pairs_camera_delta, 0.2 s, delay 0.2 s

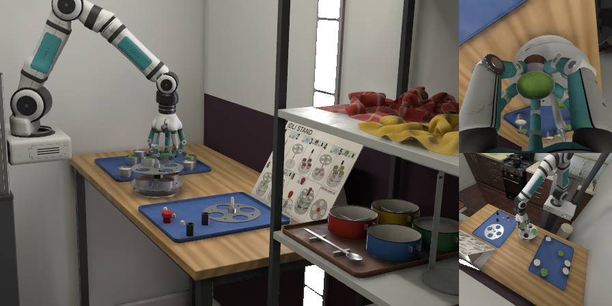R -222 3 2264, -5 96 29, -60 -26 76, 51, tips 0 -34 146, 32 -11 146, 20 27 146, -20 27 146, -32 -10 146. Base. Camera 707, 2 -97 -24

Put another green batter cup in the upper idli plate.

position x=-1 y=+35 z=+8 rotation rx=+0.0 ry=-0.5 rz=-0.1 grip=-15 thumb thumb_x=+0 thumb_y=+14 thumb_z=-5 index index_x=-18 index_y=+7 index_z=-7 middle middle_x=-10 middle_y=-15 middle_z=-7 ring ring_x=+10 ring_y=-14 ring_z=-7 little little_x=+19 little_y=+6 little_z=-8 | base forward=+0 left=+0 turn_left=+0.0
